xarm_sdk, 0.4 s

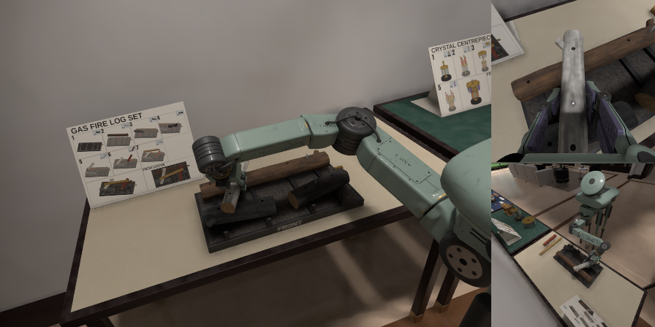R 700 384 130, 53 -27 -81, -45 -89 0, 40. Base. Camera -48 498 711, 81 -17 -57, -29 -95 -12
arm.set_servo_cartesian([700.2, 383.8, 129.7, 179.7, -36.3, -26.8])
arm.set_gripper_position(286)
base.move(0.0, 0.0, 0.0)

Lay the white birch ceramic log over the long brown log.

arm.set_servo_cartesian([700.1, 383.8, 119.5, 179.7, -36.4, -26.8])
arm.set_gripper_position(195)
base.move(0.2, 0.2, 0.0)
